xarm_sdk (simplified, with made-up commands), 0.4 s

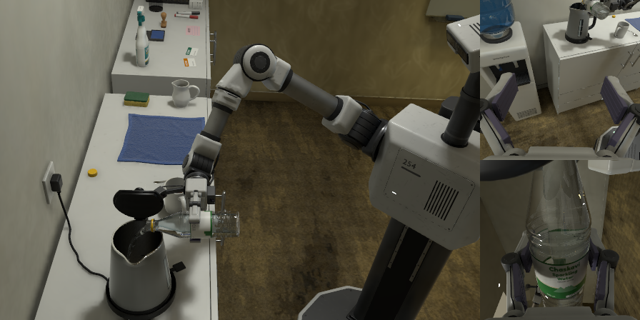R 662 -332 257, 72 69 -3, -6 2 -100, 57. L 548 281 395, 42 -87 -28, -90 -43 -1, 96. Camera 1209 194 1061, -63 -48 -62, -66 75 9
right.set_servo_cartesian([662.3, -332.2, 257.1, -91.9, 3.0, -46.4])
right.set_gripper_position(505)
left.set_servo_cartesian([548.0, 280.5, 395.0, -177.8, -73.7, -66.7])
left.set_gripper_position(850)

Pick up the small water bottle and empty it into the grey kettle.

right.set_servo_cartesian([665.4, -334.3, 266.1, -91.9, 8.6, -46.4])
right.set_gripper_position(475)
left.set_servo_cartesian([547.7, 280.6, 395.2, -177.7, -73.8, -66.8])
